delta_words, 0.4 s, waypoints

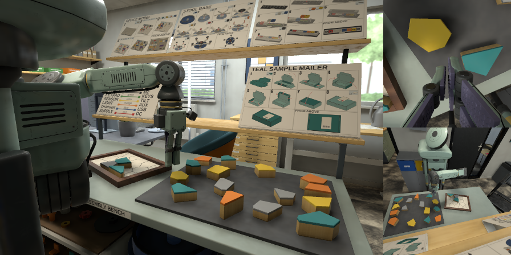R -57 208 612, 0 100 0, 55 0 -84, 3. Base. Camera 310, 0 18 98, 100 -1 0

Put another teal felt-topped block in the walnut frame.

R right 3 down 1 near 7 cw 2 close 3 B500500500
